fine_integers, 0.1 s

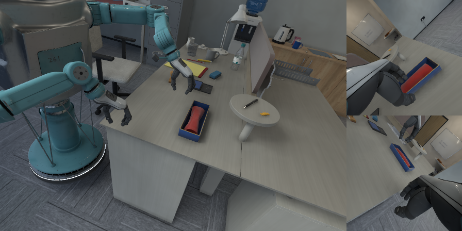R 518 -82 88, -1 0 -100, 85 53 -1, 30, tips 15 24 125, 21 70 126, 4 70 125. L 652 193 156, 5 1 -100, -99 -14 -5, 43, tips 15 -17 124, 21 -75 126, 4 -76 125. Base. Camera 879 -477 561, -26 74 -62, 88 45 16
51754,-8160,8827,-15248,-27399,63,3035,1472,2427,12454,2081,6963,12560,388,6961,12542,65171,19341,15572,-23431,20393,-462,4329,1517,-1739,12409,2105,-7542,12557,418,-7595,12525,0,0,0

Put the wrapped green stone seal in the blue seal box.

done
